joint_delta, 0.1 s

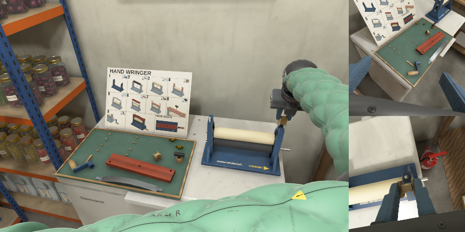R joints 34 107 -48 86 -77 55 5, 561 -982 235, 37 -15 -92, -36 -93 1, 24. L joints 54 24 -29 119 -100 88 -9, 693 -11 382, 18 -79 -59, -98 -19 -4, 110. Torso joints 697. Base. Camera -76 -567 735, 82 -5 -58, -10 -99 -6

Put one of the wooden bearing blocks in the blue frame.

R499498498499500497500478 L500499499500500500500500
